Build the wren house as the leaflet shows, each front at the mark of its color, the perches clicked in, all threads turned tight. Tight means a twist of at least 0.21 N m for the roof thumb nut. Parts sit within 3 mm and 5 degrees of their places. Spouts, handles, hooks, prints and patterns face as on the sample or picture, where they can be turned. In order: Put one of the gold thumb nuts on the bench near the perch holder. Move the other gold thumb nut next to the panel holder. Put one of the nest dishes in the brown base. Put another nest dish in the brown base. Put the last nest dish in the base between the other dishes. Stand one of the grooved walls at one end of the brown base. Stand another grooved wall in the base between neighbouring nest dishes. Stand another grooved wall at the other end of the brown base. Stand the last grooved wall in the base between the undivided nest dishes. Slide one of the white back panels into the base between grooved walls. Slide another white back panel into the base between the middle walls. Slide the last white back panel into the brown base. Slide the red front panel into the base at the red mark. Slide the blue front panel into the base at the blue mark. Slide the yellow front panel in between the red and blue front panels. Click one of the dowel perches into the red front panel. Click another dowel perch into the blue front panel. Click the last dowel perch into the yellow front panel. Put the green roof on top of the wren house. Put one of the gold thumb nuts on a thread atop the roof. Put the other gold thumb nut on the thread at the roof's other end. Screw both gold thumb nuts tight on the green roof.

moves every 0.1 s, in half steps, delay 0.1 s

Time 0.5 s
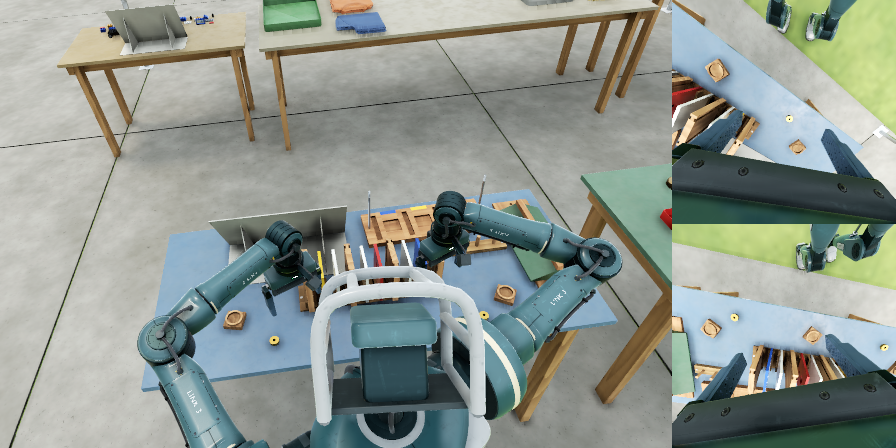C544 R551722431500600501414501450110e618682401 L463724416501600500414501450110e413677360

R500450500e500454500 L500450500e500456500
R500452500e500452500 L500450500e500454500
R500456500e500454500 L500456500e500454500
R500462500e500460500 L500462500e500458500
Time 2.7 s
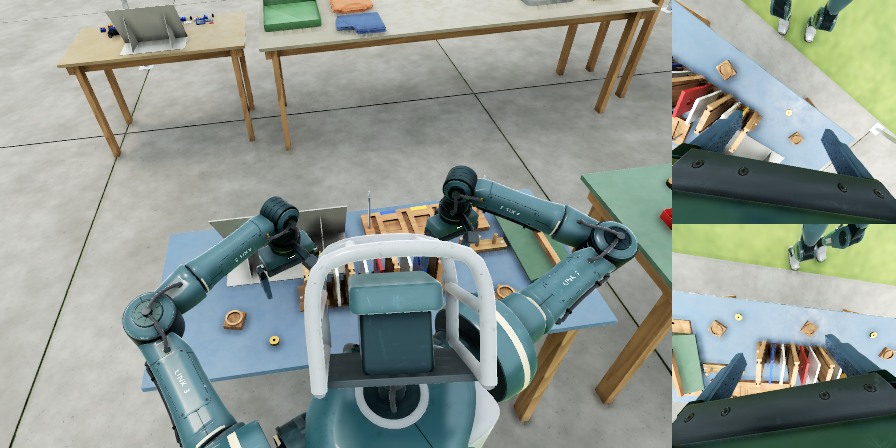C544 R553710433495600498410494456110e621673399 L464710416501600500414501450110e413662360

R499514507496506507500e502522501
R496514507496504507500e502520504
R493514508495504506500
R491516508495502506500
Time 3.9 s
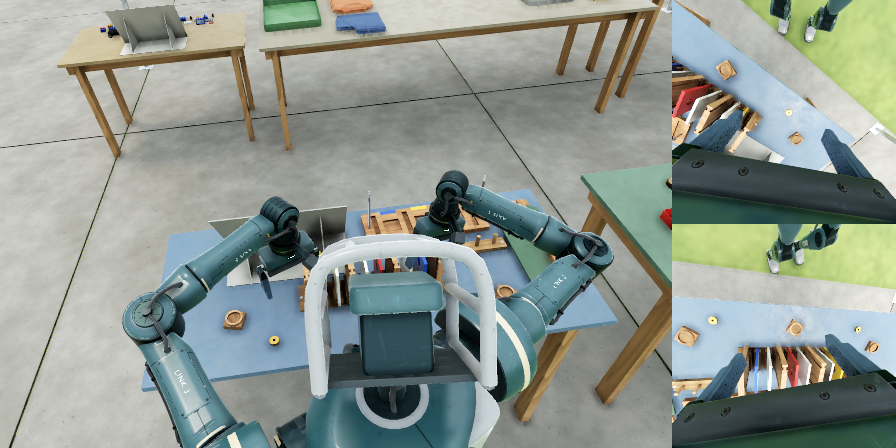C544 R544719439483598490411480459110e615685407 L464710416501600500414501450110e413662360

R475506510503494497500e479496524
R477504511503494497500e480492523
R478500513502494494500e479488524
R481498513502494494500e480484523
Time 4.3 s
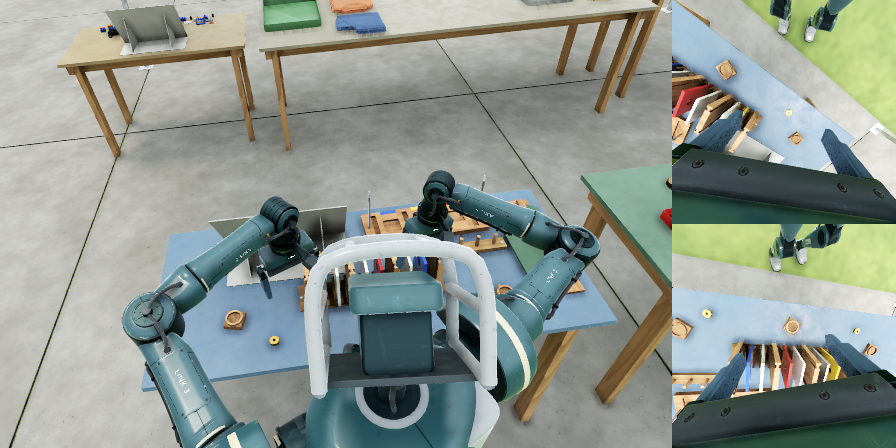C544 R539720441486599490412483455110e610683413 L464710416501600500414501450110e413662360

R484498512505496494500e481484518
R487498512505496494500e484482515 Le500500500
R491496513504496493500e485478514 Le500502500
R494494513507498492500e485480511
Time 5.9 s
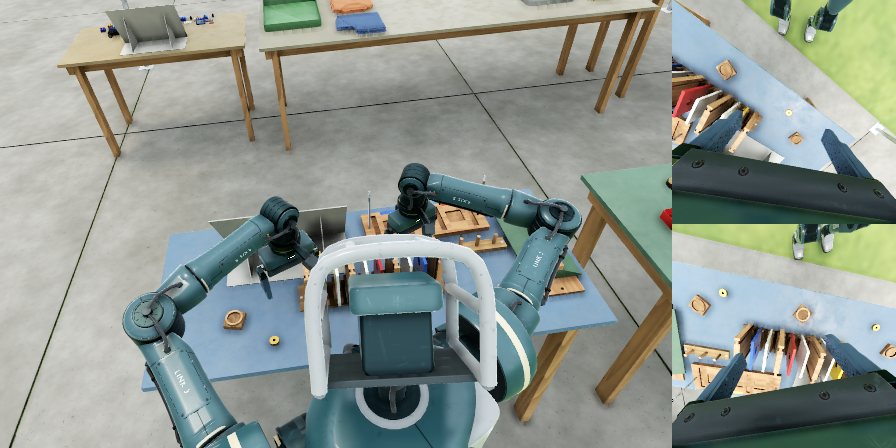C544 R535717448500600500414500450110e602673419 L463710416501600500413501450110e412662359

L431500458
L409500444
L397500436
L395500434
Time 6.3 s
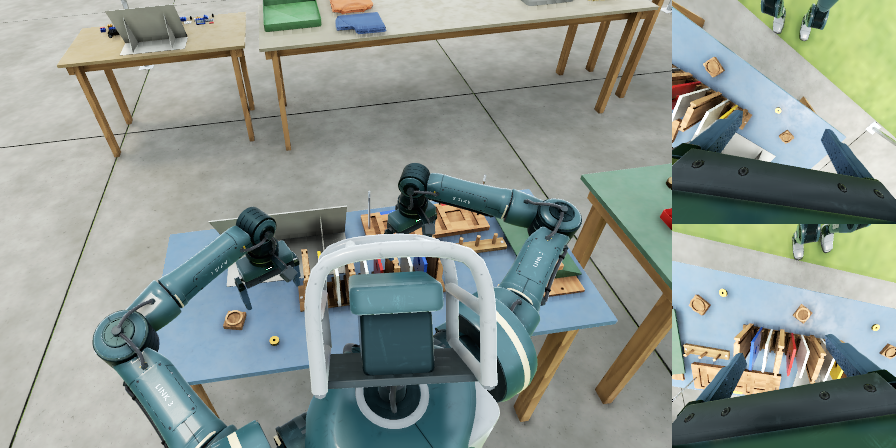C544 R534717448500600500414500449110e602673419 L447710406501600500413501450110e397664345

L395500434e439504406
L395500434
L397500433
L398500434
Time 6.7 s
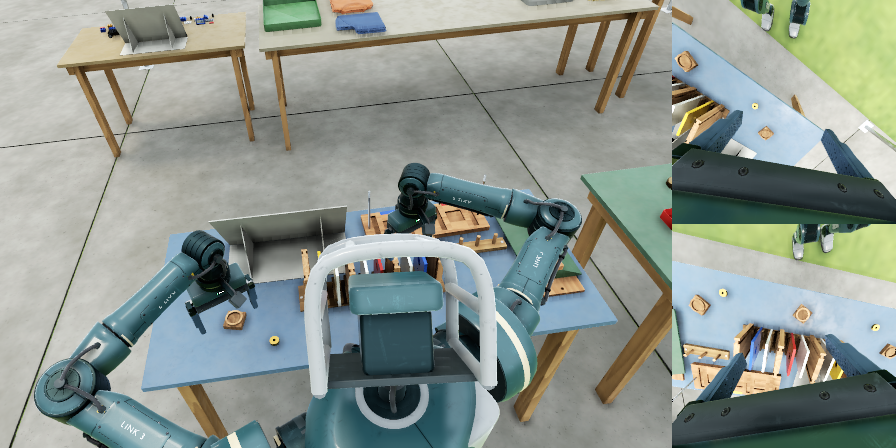C544 R535717448500600500414500450110e602673419 L424710392501600501413501450110e385666323

L397500436499500502500
L395500434
L395500434
L397500436e495506418
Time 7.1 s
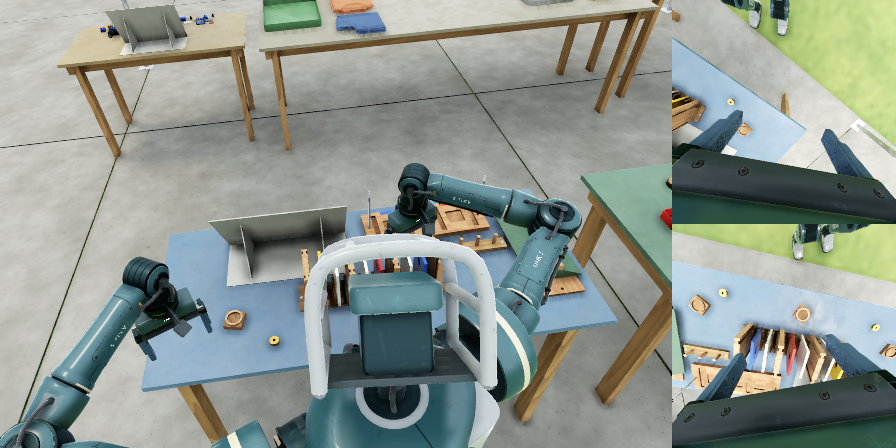C544 R535717448500600500414500450110e602673419 L401710377501600501413501450110e380671303

L406500441
L417498449
L441500464
L462500477
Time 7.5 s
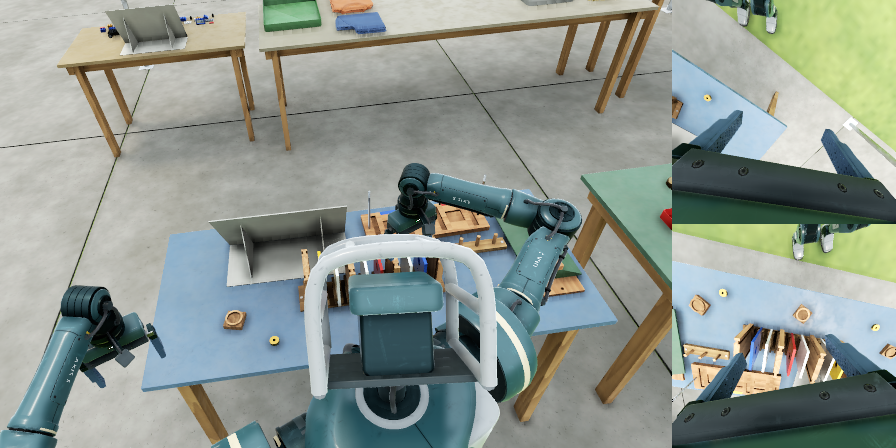C544 R534717448500600500414500450110e602673419 L381710365501600501413501450110e381672290

L479500487
L492500493
L498500499
hold
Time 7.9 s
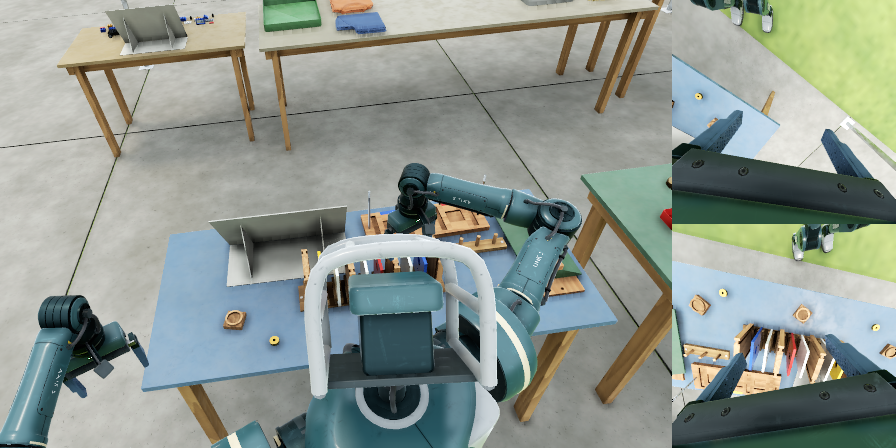C544 R535717448500600500414500450110e602673419 L377710362501600501413501450110e381673288

hold
B503498504
B510492517
B521484534
B531478548
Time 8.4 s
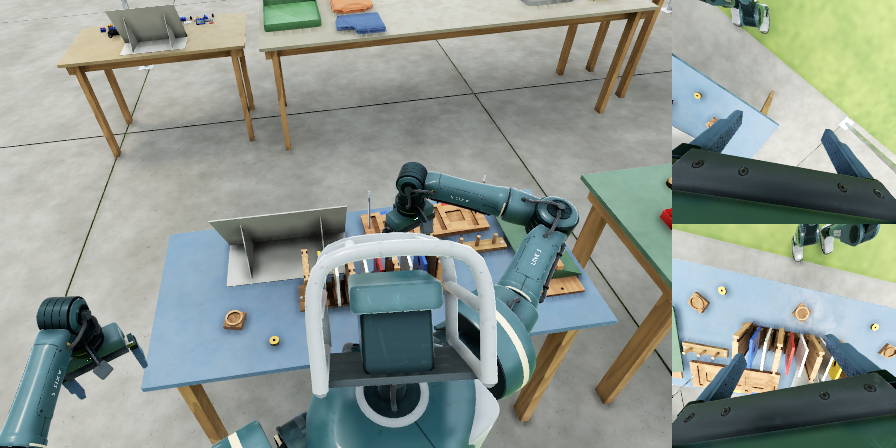C544 R530717452500600500415500447110e598673429 L376710360500600501415501447110e383673287

B537474556
B539473559
B536475555
B529479545
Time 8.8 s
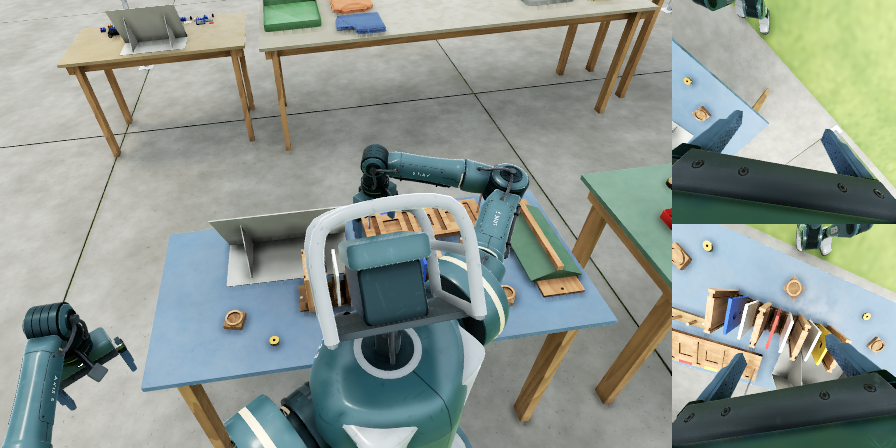C544 R508718473500600500426500433110e578672462 L371710357500600501425501433110e391673285

B519486531
B508494514
hold
hold
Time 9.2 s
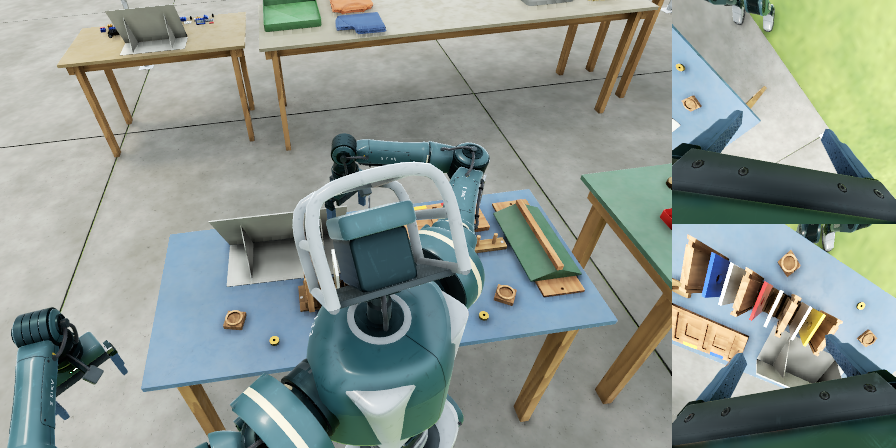C544 R496718481500600500431500427110e570672472 L369710355500600501431501428110e394673284

hold
hold
hold
hold
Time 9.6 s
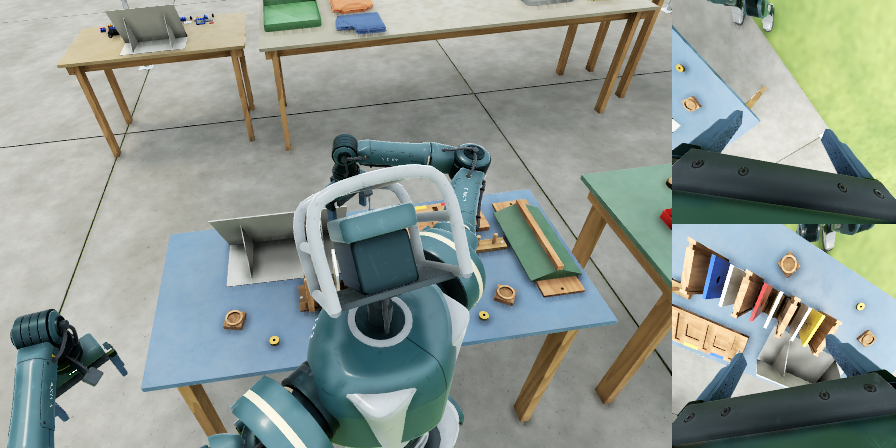C544 R497718481500600500431500427110e570673471 L370710354500600501431501428110e394673284

R486512488500502500460
R470526476500504500460
R448544462500506500460
R430560446500510500460
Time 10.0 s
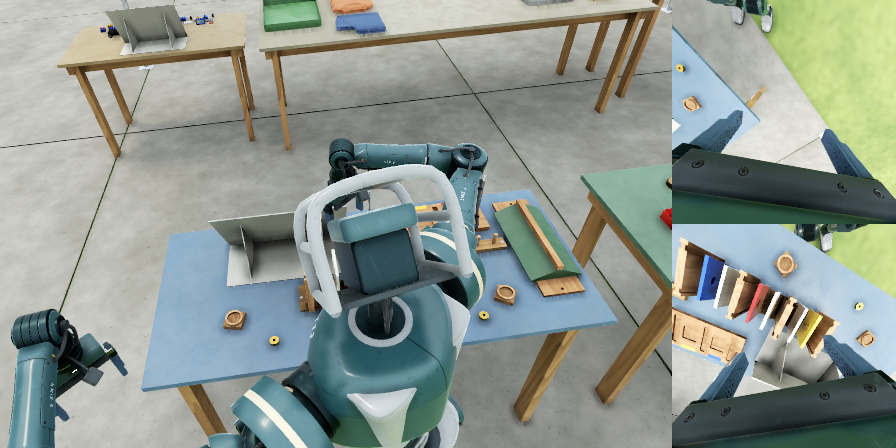C544 R492721477500600500430500429096e564673473 L370710354500600501431501428110e394673284

R422568440500512500461
R421570438502510501500e417514515
R421568438500510503500e410512509
R419568437499512502500
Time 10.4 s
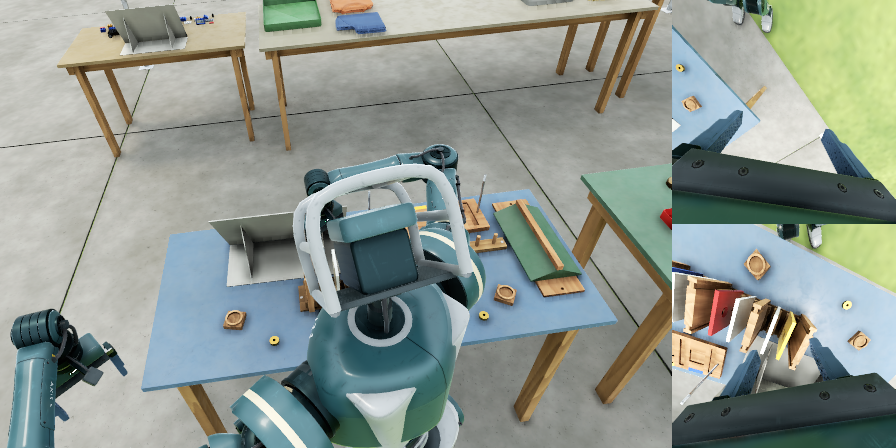C544 R475736464500600501424501435060e545676476 L370710354500600501431501428110e394672284

R420568440500512500500
R420568440500510503500
R419570437500510503500
R422568440502510501500
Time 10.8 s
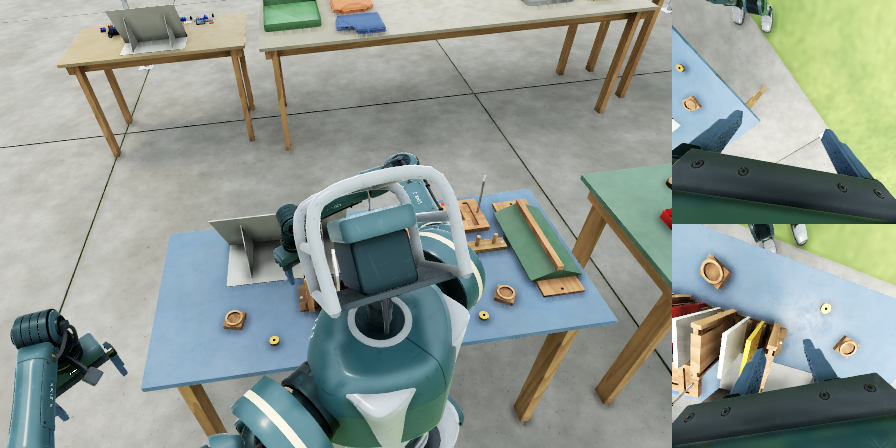C544 R457752451500600500419500442052e523683474 L370710354500600501431501428110e394673284

R426572445502510501500
R433578449499512502500
R445586460499508502500
R460594470502504501500
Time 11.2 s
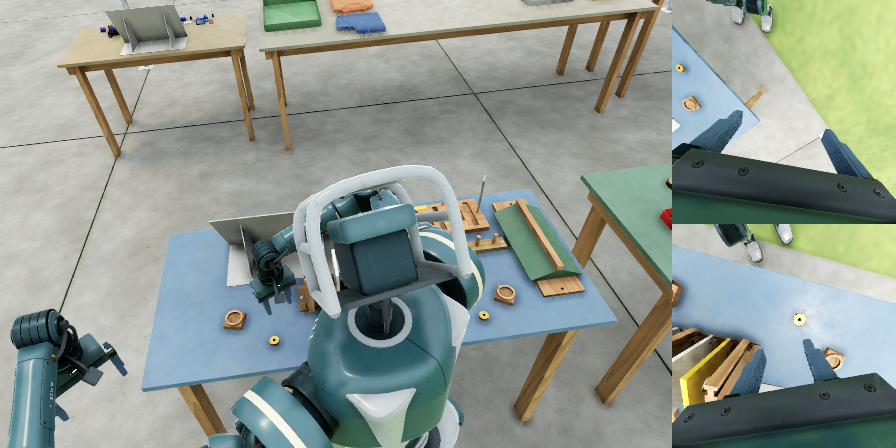C544 R442768438500600500414500449052e506694465 L370710354500600501431501428110e394673284

R475594483
R487588491
R496566499
R499544502499500502500
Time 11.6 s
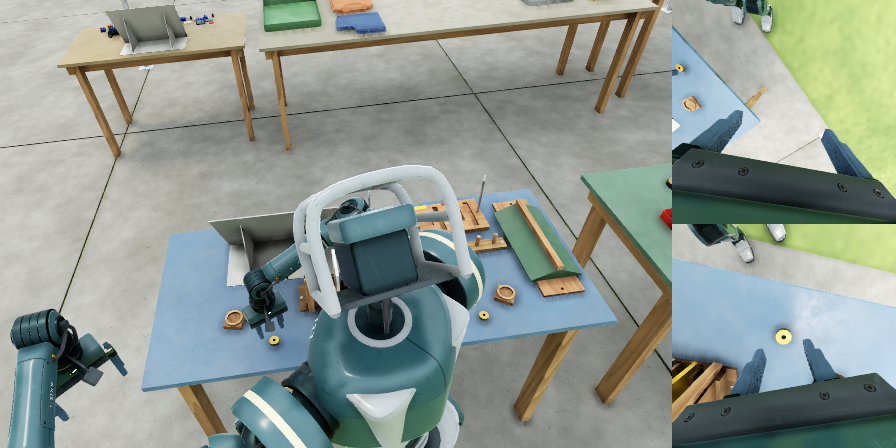C544 R437788435500600501414501450052e500705459 L370710354500600501431501428110e394673284

R500524503
R502510501
hold
hold
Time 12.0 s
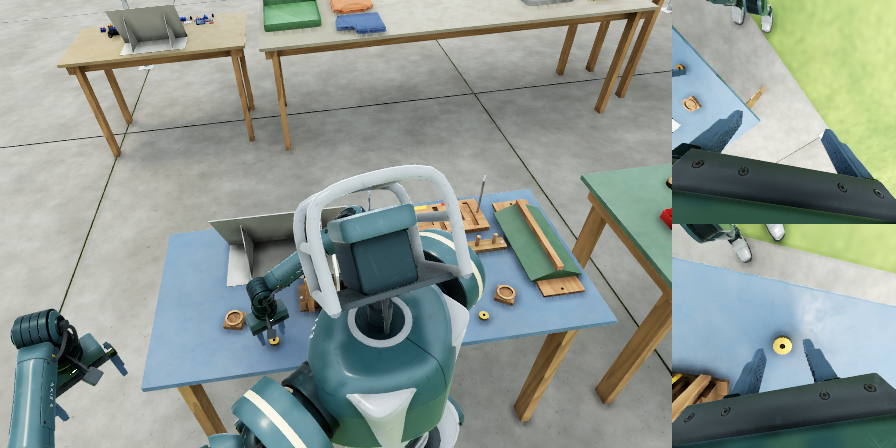C544 R437793435500600500414500450052e500706458 L370710354500600501431501428110e394673284

R500500500
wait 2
R502514504502502501500
R505528507
R503532505
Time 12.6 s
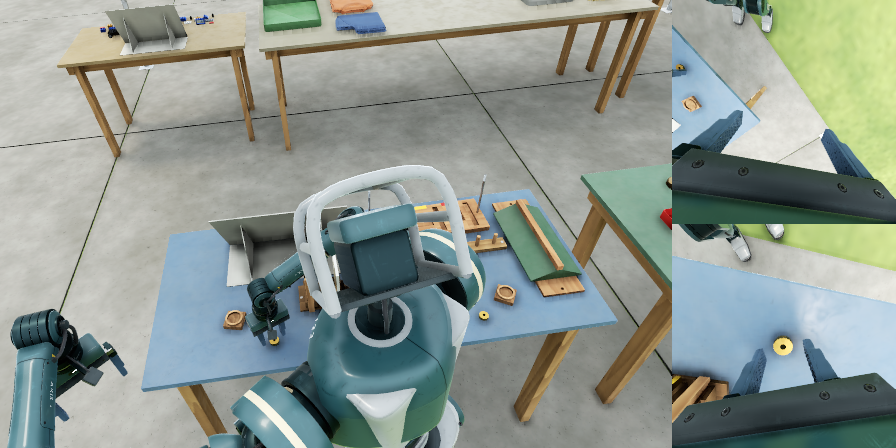C544 R437796436499600501413500451052e501708458 L370710354500600501431501428110e394673284

R502526504
R502516501
R500508500
hold
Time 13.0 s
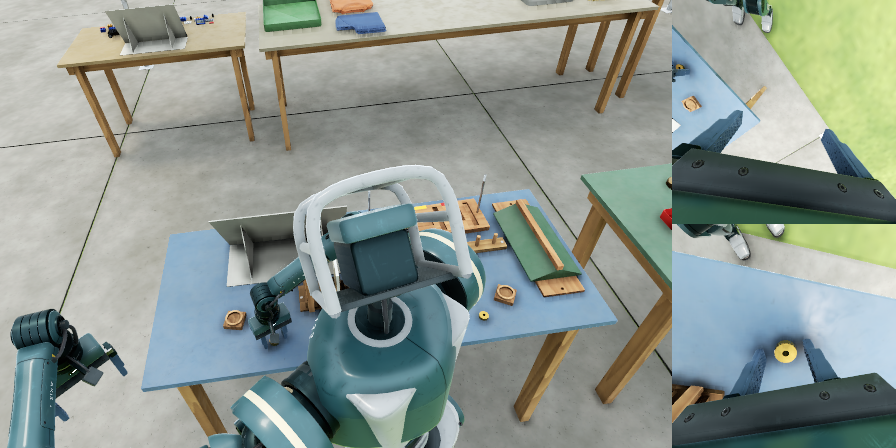C544 R437800436499600501413500451052e500710456 L370710354500600501431501428110e394673284

hold
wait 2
R500500497
R498500496500500497500
R498500496
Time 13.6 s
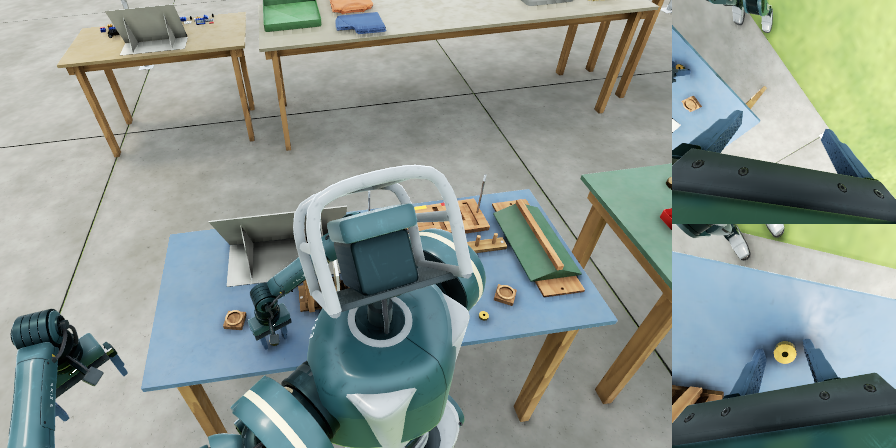C544 R437800436500600501413501451052e500710456 L370710354500600501431501428110e394673284

R500500497500500500500
hold
hold
hold
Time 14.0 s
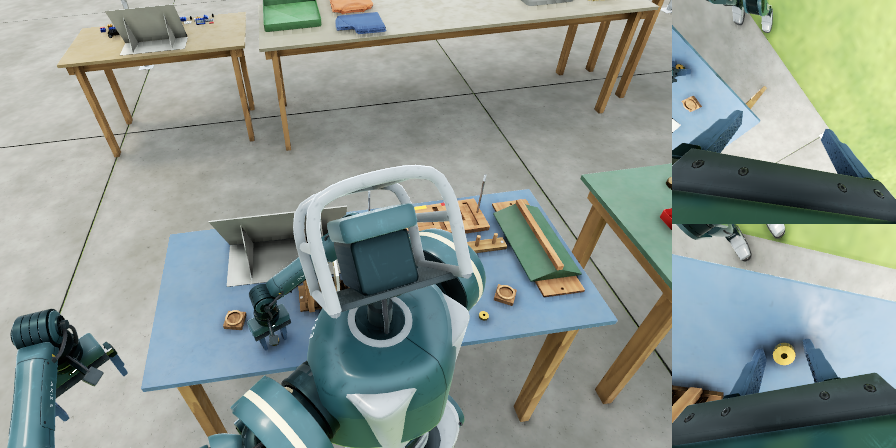C544 R437800436500600501413501451052e500710456 L370710354500600501431501428110e394673284

R500500500500500500460
R500500500500500500460
R500500500500500500460
R500500500500500500460
hold
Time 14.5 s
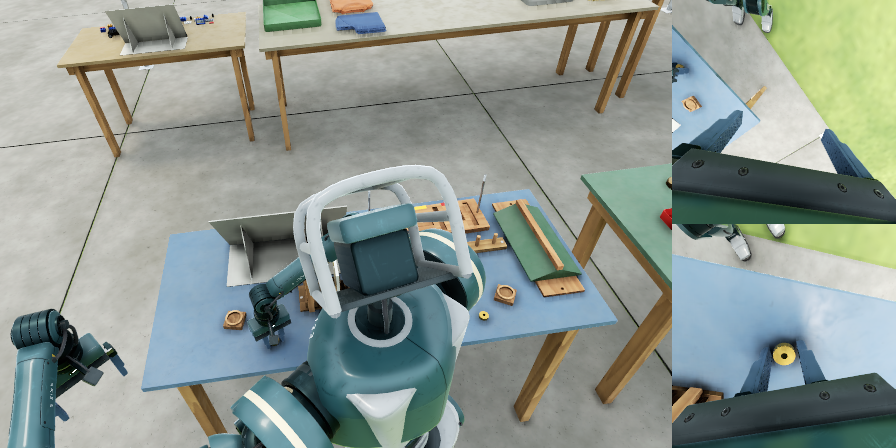C544 R437800436500600501413501451027e500710456 L370710354500600501431501428110e394673284

hold
R501492498
R503476497
R516464485
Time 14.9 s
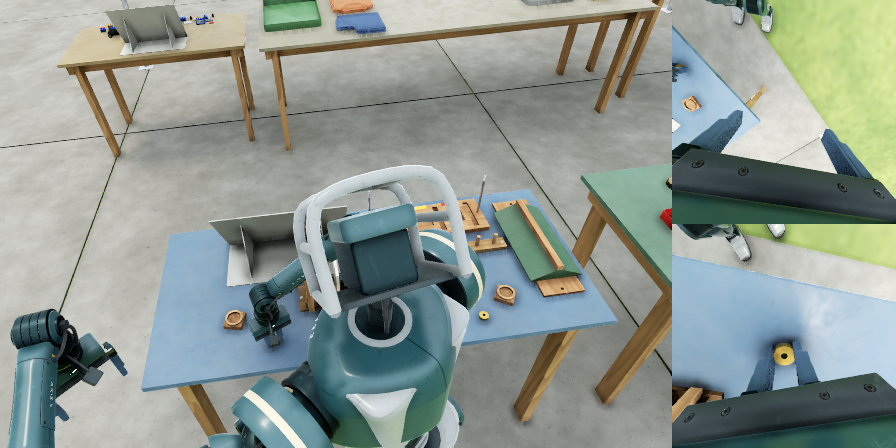C544 R438799435500600501413501450025e500709457 L370710354500600501431501428110e394673284

R541462462
R558468447
R561476442e520484517
R549484453e512488511
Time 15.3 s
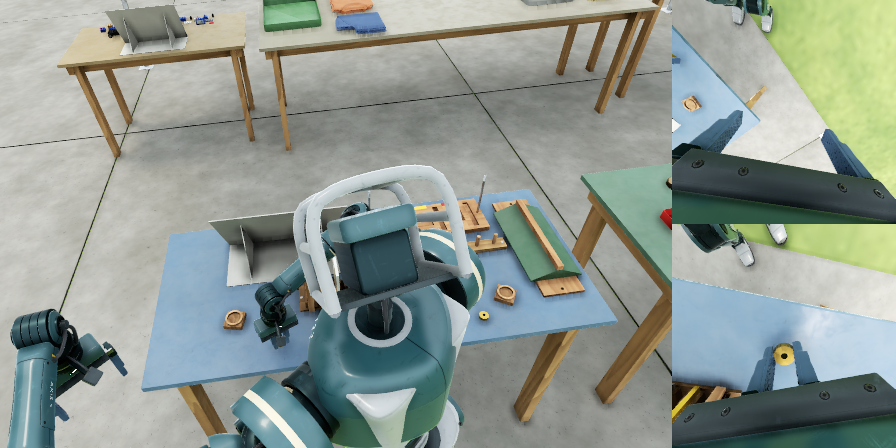C544 R447791426500600501413500450025e505705462 L370710354500600501431501428110e394673284

R535492467498500499500
R521496482
R509498492
hold
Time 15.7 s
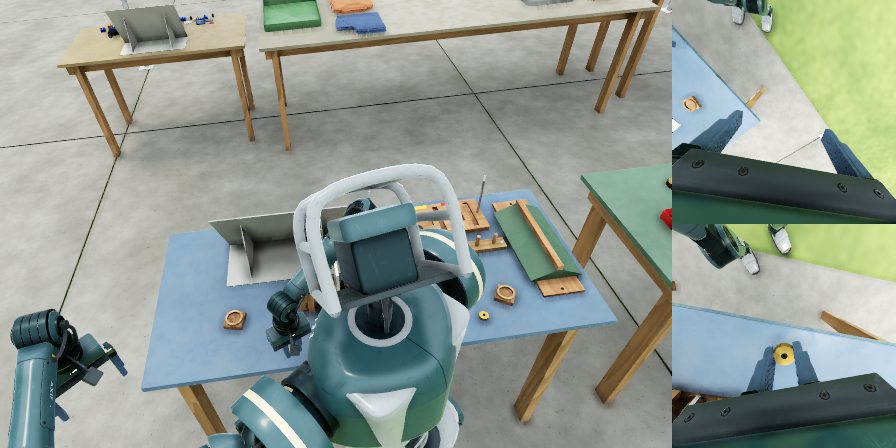C544 R453789420500600501413501451025e506704463 L370710354500600501431501428110e394672284

R500500497
hold
hold
hold
